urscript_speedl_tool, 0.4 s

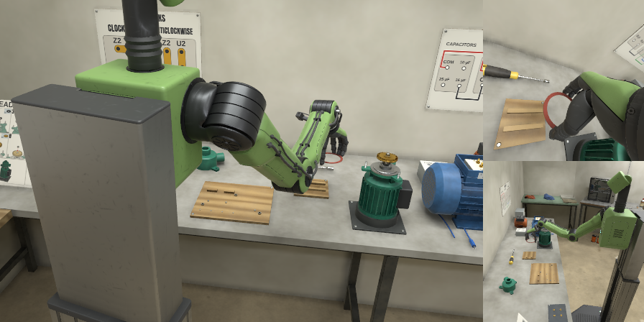R 305 635 1275, 0 100 0, 61 0 79, 82, tips 15 1 124, 21 99 126, 4 97 125, -12 93 122. Base. Camera 767, 1 46 89, 100 -2 0

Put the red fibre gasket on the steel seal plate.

speedl(in_tool([-0.177, -0.001, -0.155, 0.03, -0.01, 0.54]), a=5)
rq_move(75)
set_thumb([0.000, 0.000, 0.000])
set_index([0.000, 0.000, 0.000])
set_middle([0.000, 0.000, 0.000])
set_ring([0.000, 0.000, 0.000])
set_base([0.000, 0.000, 0.000])
